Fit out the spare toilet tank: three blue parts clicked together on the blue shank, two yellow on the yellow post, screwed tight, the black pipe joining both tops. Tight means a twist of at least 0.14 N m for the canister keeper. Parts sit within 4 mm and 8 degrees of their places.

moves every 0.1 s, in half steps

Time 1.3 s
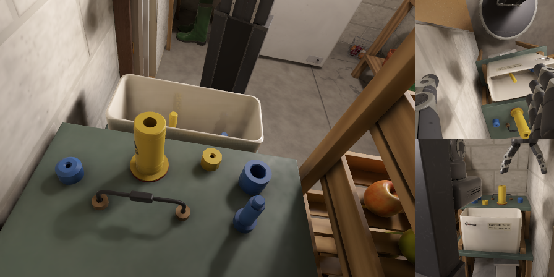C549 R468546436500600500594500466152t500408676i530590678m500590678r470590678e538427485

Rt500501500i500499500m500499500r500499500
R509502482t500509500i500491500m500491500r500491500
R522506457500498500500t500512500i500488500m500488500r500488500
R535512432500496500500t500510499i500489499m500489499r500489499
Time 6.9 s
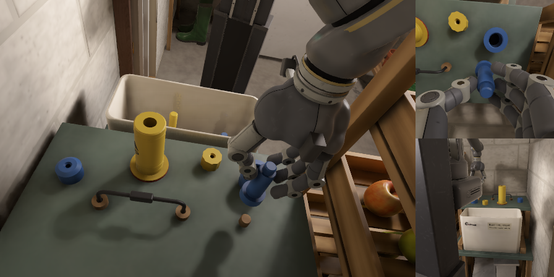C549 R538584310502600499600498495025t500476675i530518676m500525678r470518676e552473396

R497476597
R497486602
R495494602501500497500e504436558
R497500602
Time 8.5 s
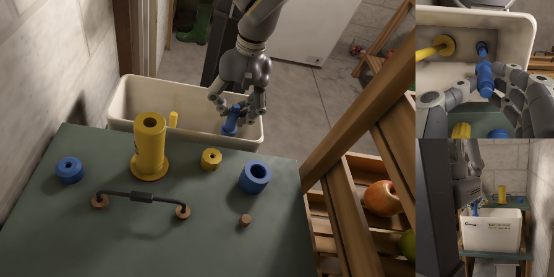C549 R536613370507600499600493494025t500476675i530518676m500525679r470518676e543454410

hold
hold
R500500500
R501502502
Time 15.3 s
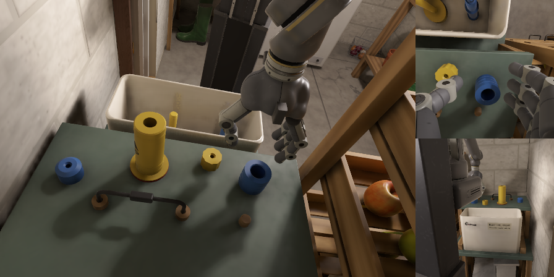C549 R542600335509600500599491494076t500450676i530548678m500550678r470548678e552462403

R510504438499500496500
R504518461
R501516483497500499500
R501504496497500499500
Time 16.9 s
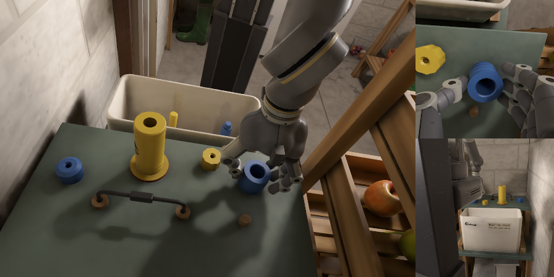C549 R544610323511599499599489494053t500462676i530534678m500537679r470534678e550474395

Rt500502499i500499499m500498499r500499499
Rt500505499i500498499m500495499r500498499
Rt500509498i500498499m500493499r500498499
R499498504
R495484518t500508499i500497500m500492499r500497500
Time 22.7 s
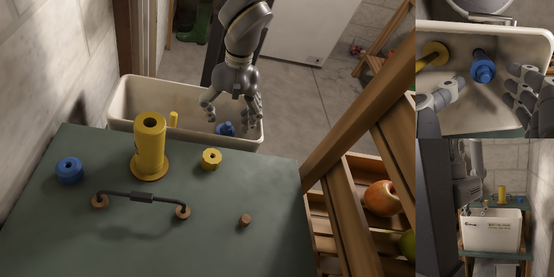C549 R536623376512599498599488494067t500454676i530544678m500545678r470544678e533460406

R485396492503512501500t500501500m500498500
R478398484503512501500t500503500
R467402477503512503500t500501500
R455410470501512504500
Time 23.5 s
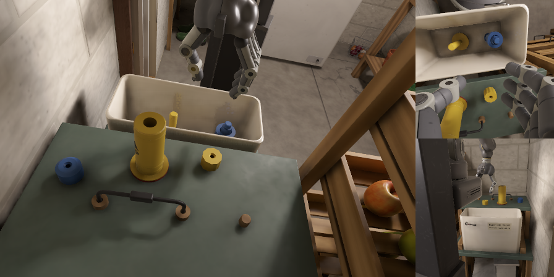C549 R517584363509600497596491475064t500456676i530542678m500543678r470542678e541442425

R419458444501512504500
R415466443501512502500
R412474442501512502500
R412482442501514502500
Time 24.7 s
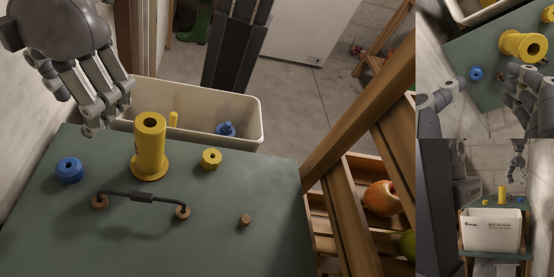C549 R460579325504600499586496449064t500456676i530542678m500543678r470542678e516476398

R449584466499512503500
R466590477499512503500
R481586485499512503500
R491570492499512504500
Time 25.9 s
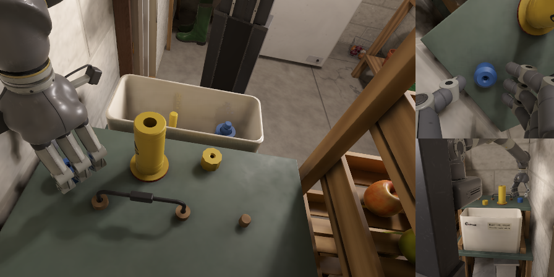C549 R451608319501600499577499436064t500456676i530542678m500543678r470542678e507501391

R500534500t500504500i500496500m500496500r500496500
R500530500t500512500i500488500m500488500r500488500
R500520500t500512500i500488500m500488500r500488500
R500512500t500512500i500488500m500488500r500488500e503508497
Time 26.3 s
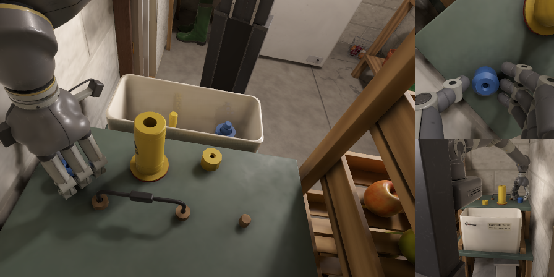C549 R451614319501600499577499436047t500464676i530533678m500534678r470533678e507505390

R500506500t500501500i500499500m500499500r500499500e505506496
Rt500503499i500500499m500499500r500500499
Rt500506498i500499499m500496499r500499499
Rt500509497i500497499m500494498r500496499
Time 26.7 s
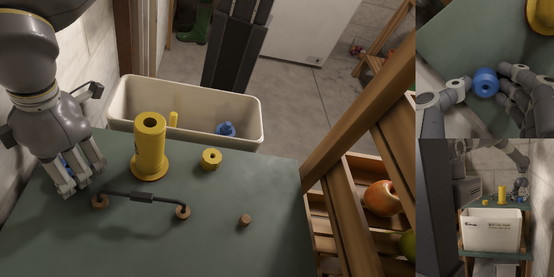C549 R451615319501600499577499436043t500467676i530530677m500533678r470530678e507506390

hold
R500496500t500508499i500497500m500492499r500497500
R500472500500498500500t500507499
R503442501500496500500i500498500m500490498r500498500
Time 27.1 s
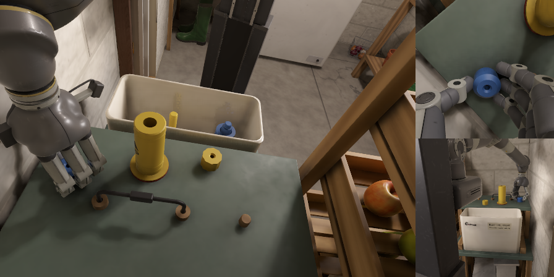C549 R451613319501600499577499437041t500470675i530526677m500534679r470526677e507504390

R508416504500492500500t500507499i500498500m500488498r500498500
R513404508499490498500i500498500r500498500
R521402512499488498500
R531406518502488499500
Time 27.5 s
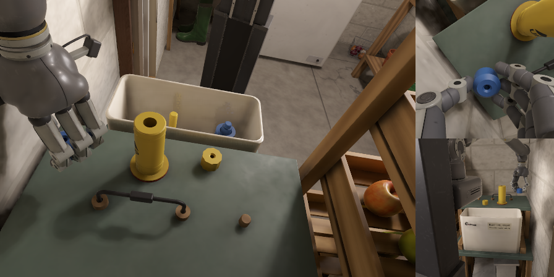C549 R454593321501600498582498443040t500470676i530524677m500534679r470524677e511488394

R548414525502488499500t500508498i500498500m500487497r500498500e545422522
R561426533502488499500
R573446540501488497500
R582464545501488497500
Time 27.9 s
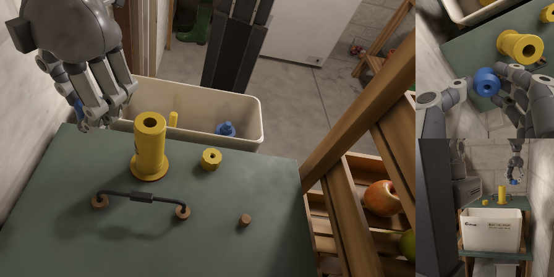C549 R467577327502600498587497451040t500470676i530523677m500534679r470522677e522469401

R587482550502488499500
R590494551502488499500
R592502551502488499500e549450537
R589506549501488497500e549456535
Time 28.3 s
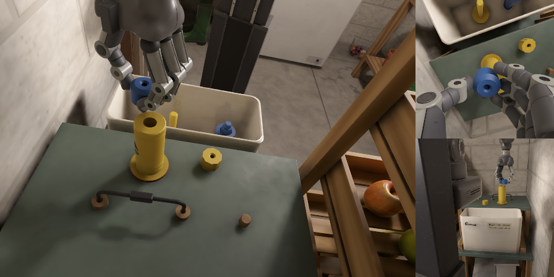C549 R484574337502600498591497458040t500470676i530522677m500534679r470522677e533455410

R587510550501488497500
R587514550502488499500
R587520550502488499500
R585526549501488497500
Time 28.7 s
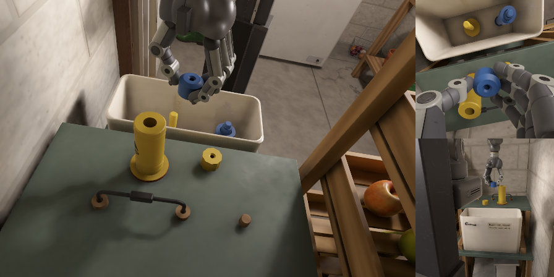C549 R506578350503600499594497467040t500470676i530522677m500534679r470522677e542447418

R582534547499486498500
R578540549500488500500
R573550546502488499500
R568560541501488497500
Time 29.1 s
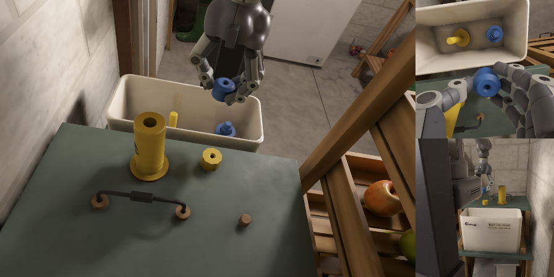C549 R524587360504600499597496477040t500470676i530522677m500534679r470522677e547444422

R556574539499488498500e516518478
R546582534499488498500
R533582525500488500500
R520576517499488498500
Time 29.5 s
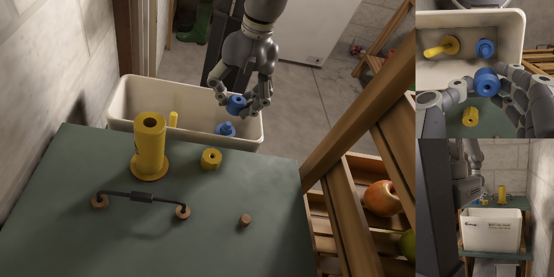C549 R535605368504600499599496486040t500470676i530522677m500534679r470522677e549450415

R510562512499488498500
R502546508499488498500
R501524504
R500506500
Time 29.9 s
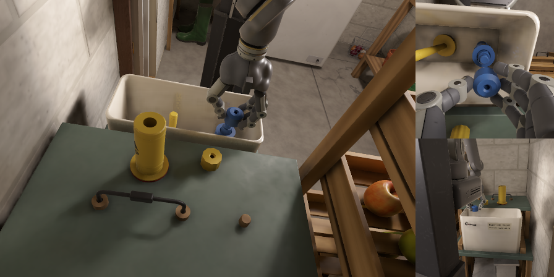C549 R536615369505600500600495494040t500470676i530522677m500534679r470522677e545456408

hold
hold
R499506511
R498516521
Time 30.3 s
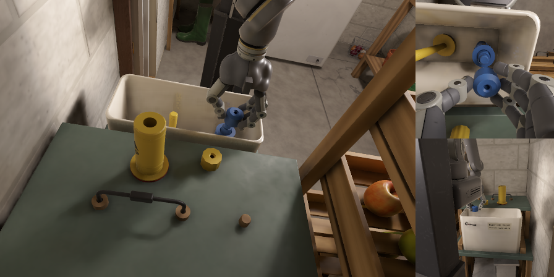C549 R536615369505600500600495494040t500470676i530522677m500534679r470522677e544456408

R498522528
R500522525
R499520517
R501518508
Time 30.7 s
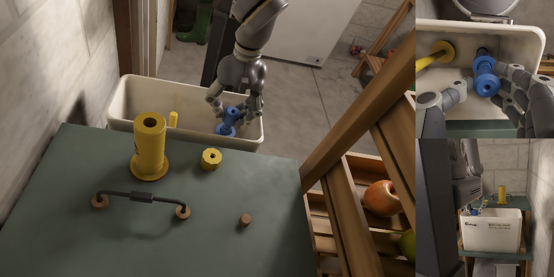C549 R536621375505600500600495494040t500470676i530522677m500534679r470522677e541458406

R499516504
R501514502
R500512500
R499512498m500486496
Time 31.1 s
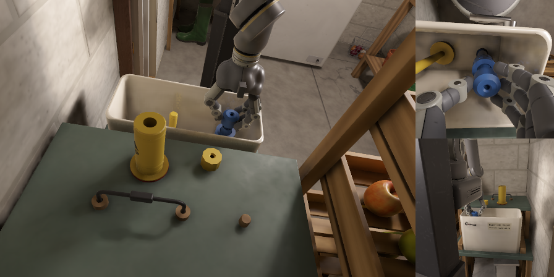C549 R536624376505600500600495494040t500470676i530522677m500534679r470522677e540461404

R500512500
R500512500
R500512500
R499510503
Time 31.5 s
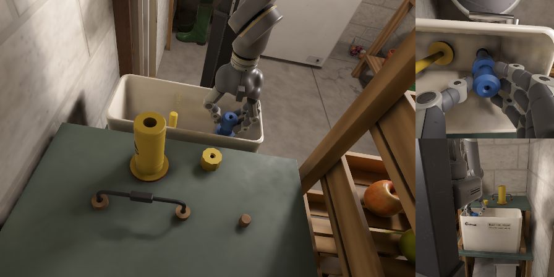C549 R536627376505600500600495494040t500470676i530522677m500533678r470522677e539463403

R499508503
Rm500488498
R500506500
hold
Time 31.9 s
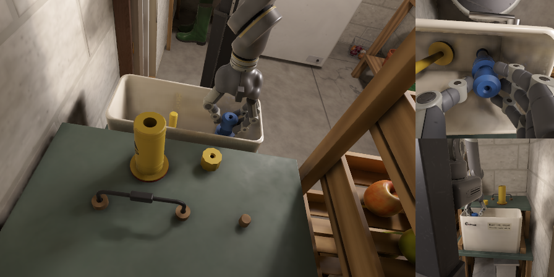C549 R536627376505600499600495494040t500470676i530522677m500533678r470522677e538463402

Rt500505499m500489498
Rt500502500m500496499
R501504502t500499500i500501500m500501500r500501500
Rt500498500i500503500m500502500r500503500
R501502502t500496500i500504500m500503500r500504500
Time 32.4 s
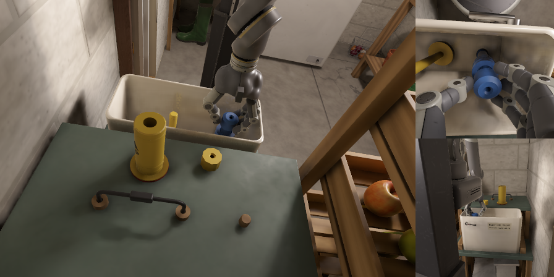C549 R536627376505600500600495494043t500469676i530523677m500536679r470523677e538463402

R500500500t500496500i500505500m500504500r500505500
Rt500489500i500514501m500510500r500515501
Ri500514501m500506500r500514501
Rm500501500
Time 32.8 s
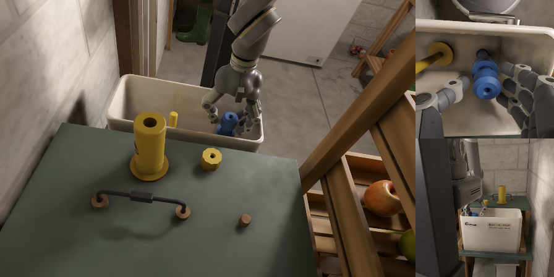C549 R536627376505600500600495494059t500461676i530535678m500543679r470535678e538463402

Rr500505500
R500492500
R502474499i500501500
R504458501t500506500i500494500m500494499r500494500e525468526
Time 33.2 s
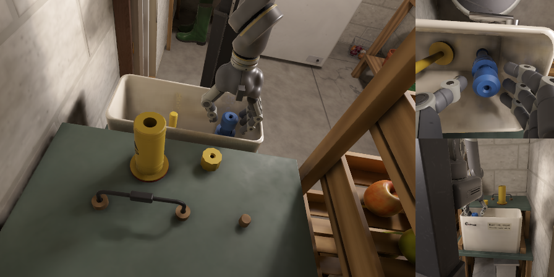C549 R536625376505600500600495494061t500458676i530540678m500542679r470540678e539461404

R503458501t500512500i500488500m500487499r500488500
R502470499t500512500i500488500m500488500r500488500
R500486500501500497500t500512500i500488500m500488500r500488500
R503496501t500512500i500488500m500488500r500488500
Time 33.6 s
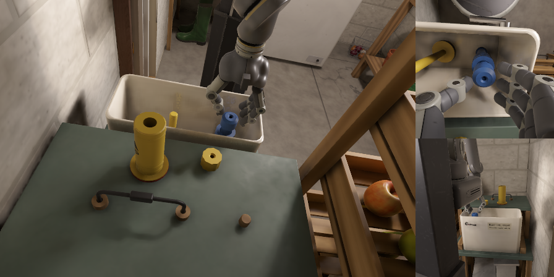C549 R537618376506600499600494494039t500468676i530529678m500530678r470529678e542456408

R503500501500500500500t500512500i500488500m500488500r500488500
Rt500505500i500495500m500495500r500495500
R500500500t500505500i500495500m500495500r500494500
Rt500505500i500495500m500495500r500495500
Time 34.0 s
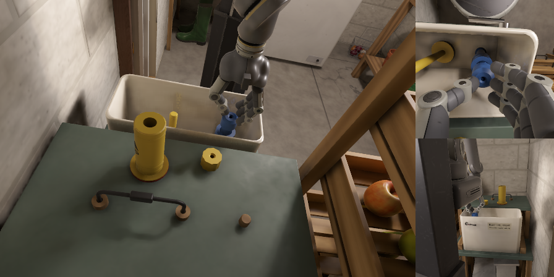C549 R537618376506600500600494494017t500479676i530517678m500519678r470518678e542456408

Rt500505500m500495500r500495500
Rt500505500i500495500m500495500r500494500
Rt500505500i500495500m500495500r500494500
Rt500505500i500495500m500495500r500494500
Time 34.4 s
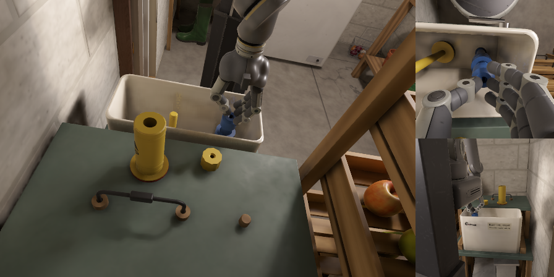C549 R537618376506600500600494494006t500484676i530512678m500513678r470511678e542456408

Rt500505500i500496500m500494500
Rt500505500i500497500
R500502500t500503499i500498499m500498499r500498499
Rt500504498i500498499m500497498
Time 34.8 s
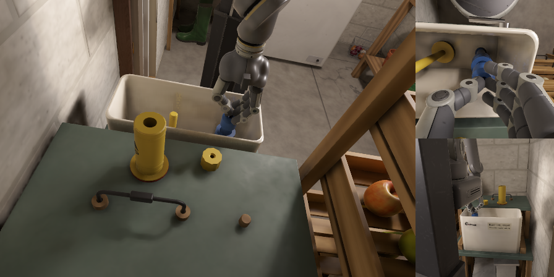C549 R537618376506600500600494494000t500488676i530507678m500509679r470507678e542456408

hold
Rt500503499i500499500
R500502500
hold
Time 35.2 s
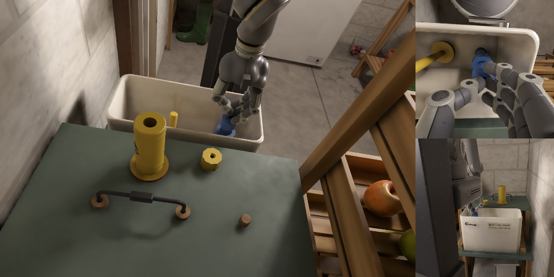C549 R537619376506600500600494494000t500489676i530505678m500509678r470506678e542456408

R500504500
R500504500
R500504500
R500506500
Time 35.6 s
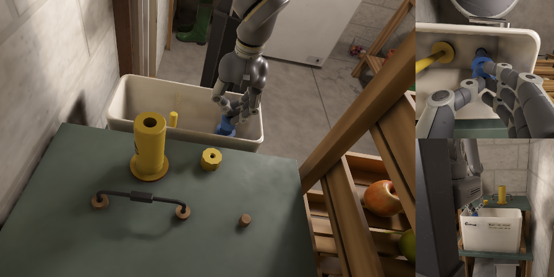C549 R537619376506600500600494494000t500489676i530505677m500509678r470506678e542457408

R500510500
R502512499
R502514499
R502516499
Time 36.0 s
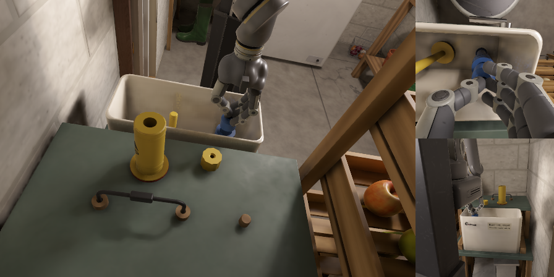C549 R537620376506600500600494494000t500490675i530505677m500509678r470506678e542457407

R502520499
R502524499
R502526499m500497500
R502526499
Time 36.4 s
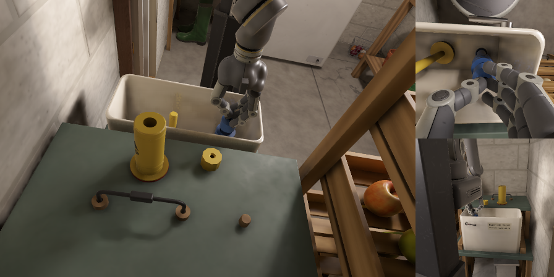C549 R537621376506600499600494494000t500492674i530505678m500511678r470506678e541458406

R502522499
Rr500498500
Rr500499500
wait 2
R499502496
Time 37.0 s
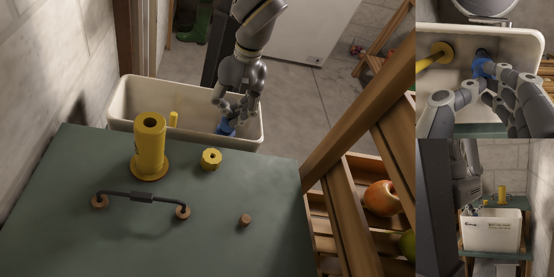C549 R537621376506600499600494494000t500492674i530505678m500511678r470505678e541459406

R496474493
R479444479500500500500t500495501i500506501m500501500r500507501
R462424466t500479502i500523502m500519501r500524502
R451424452501500502500t500465501i500537501m500531500r500532501e512470532
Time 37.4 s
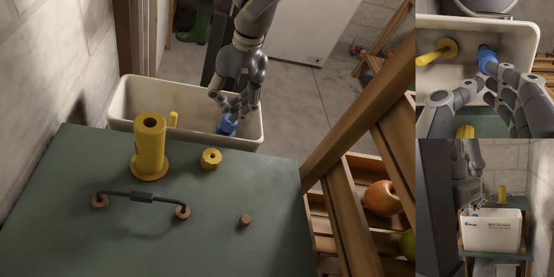C549 R532611372506600499600494494007t500484676i530513679m500514679r470513679e542452412

R447428445501500504500t500466500i500529500m500525500r500534500e512480524
R446432444i500522499m500522499r500523499e500486515
R442436443501500502500i500511499e494492508
R438440442501500504500t500495499m500508499
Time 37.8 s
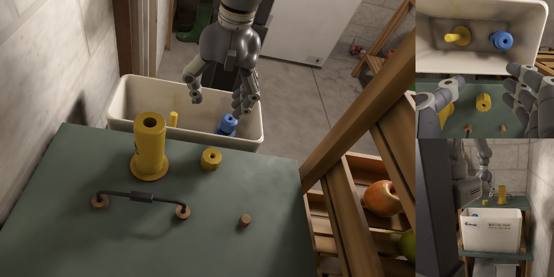C549 R522597361504600500600496494066t500453677i530544679m500543679r470545679e542449416

R439442440
R441444439499500503500
R436448438499500503500
R434452437501500504500
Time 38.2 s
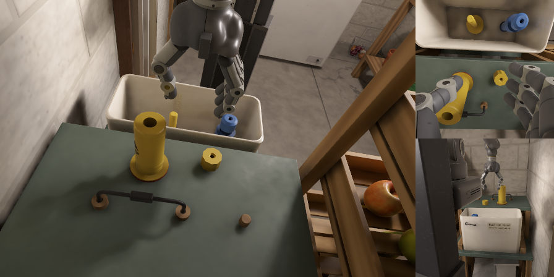C549 R508584348502600500600498494074t500450676i530547678m500548678r470547678e538451414

R433456435
R438468436499500503500e480532469
R439482440
R454504456499500503500
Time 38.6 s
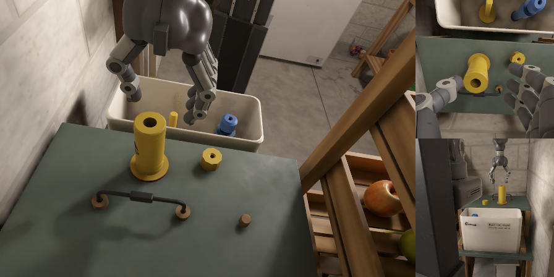C549 R492575332501600500600500494074t500450676i530547678m500548678r470547678e533458407

R473524473499500504500
R489522487
R497508497
hold
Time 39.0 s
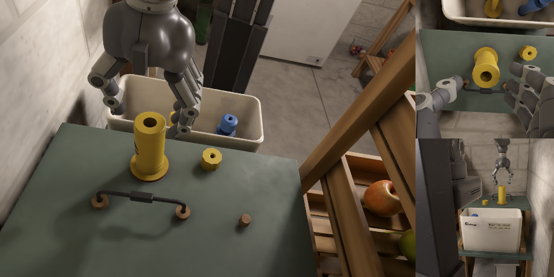C549 R488578328499600501600501494074t500450676i530547678m500548678r470547678e531463404

hold
R500514500
R502526499
R500532500
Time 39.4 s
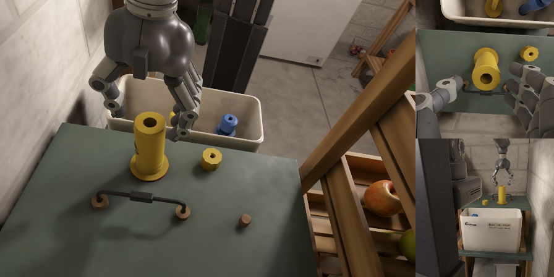C549 R488581328499600500600501494074t500450676i530547678m500548678r470547678e531464403

R500532500t500504500i500496500m500496500r500496500
R501526502t500512500i500488500m500488500r500488500
R503520501t500512500i500488500m500488500r500488500
R502512499t500512500i500488500m500488500r500487500
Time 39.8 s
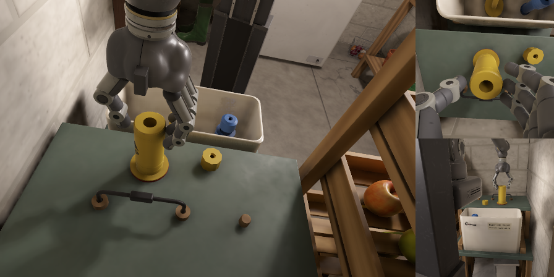C549 R488587328499600500600501494057t500458676i530538678m500539678r470538679e530466401

R499506498t500504500i500499500m500499500r500499500
Rt500503499i500500499m500499499r500499499
R500502500t500507498i500499499m500496499r500499499
Rt500510497i500495499m500493499r500495499
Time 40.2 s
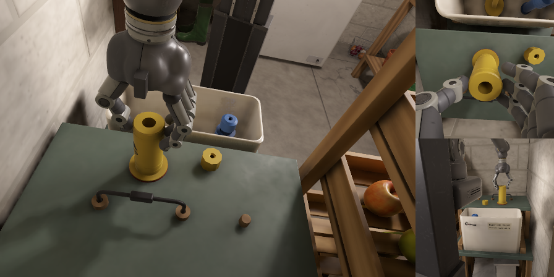C549 R488588328499600500600501494053t500462676i530535678m500538678r470534678e530466401

Rm500492499r500496499
R501498504t500510498i500495499m500490498r500495499
R502484514t500510498m500489498
R507468529i500497500m500488498
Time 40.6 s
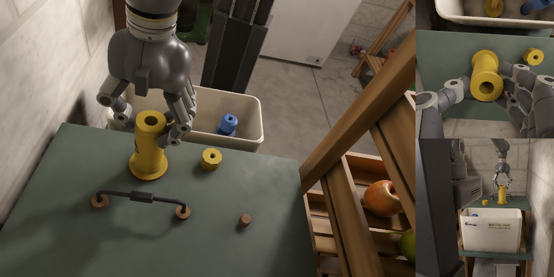C549 R488587329499600500600501494051t500465675i530529677m500539678r470529677e530465402

R514464556m500487498r500498500e517450539
R517472579499500498500e518442549
R520482588
R518490591501500497500
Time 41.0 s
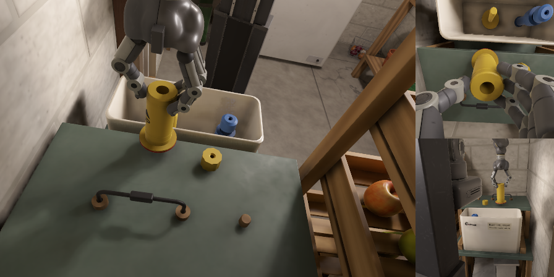C549 R492581345499600499600501494051t500465675i530528677m500539678r470527677e534452413

R521498592
R518504591
R517512581501500497500
R513518567i500499500m500485498r500499500
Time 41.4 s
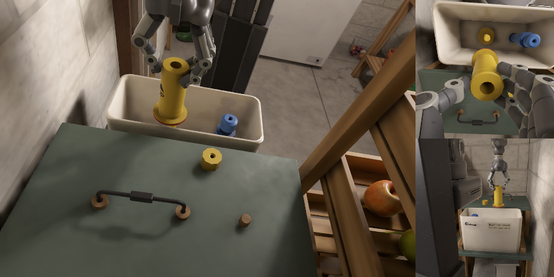C549 R496582364501600499600499494051t500465675i530528677m500539678r470527677e534443424

R509524548
R505524530e501502497
R503516516501500497500e502504493
Re499502496
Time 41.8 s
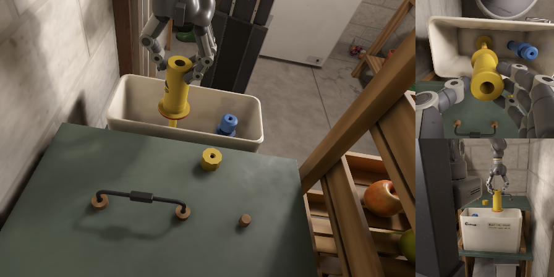C549 R498586372502600499600498494051t500465675i530527677m500539679r470526677e534443425

hold
hold
R499508511
R498518521
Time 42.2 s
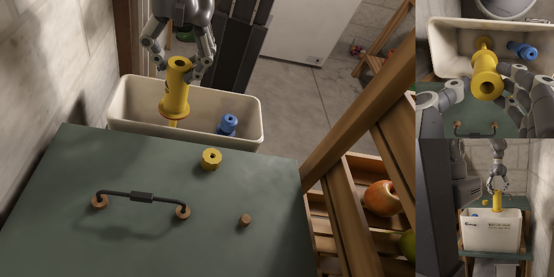C549 R498587373502600500600498494051t500465675i530527677m500539679r470526677e534443425

R498524526499500498500
R499526523
R501524516499500498500
R501520510
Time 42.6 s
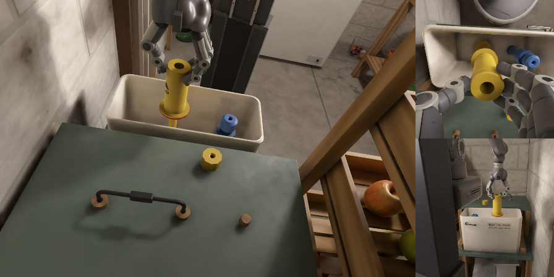C549 R497592378503600499600497494051t500465675i530527677m500539679r470526677e531444424

R499518504
R499518503
R500516500
R500512500
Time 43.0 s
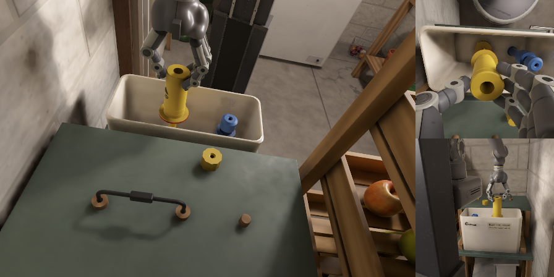C549 R497597378503600499600497494051t500465675i530527677m500539679r470526677e529446422

R500510500
R500512500
R500518500
R500526500
